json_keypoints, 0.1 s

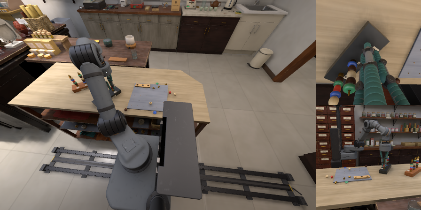R 371 -469 71, 0 0 -100, -64 -77 0, 16. Camera -52 96 661, 6 -59 -81, -100 -10 0
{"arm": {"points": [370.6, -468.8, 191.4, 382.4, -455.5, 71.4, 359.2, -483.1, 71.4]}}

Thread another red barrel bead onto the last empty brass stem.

{"arm": {"points": [370.6, -468.7, 181.4, 385.6, -451.6, 61.3, 355.9, -487.0, 61.5]}}
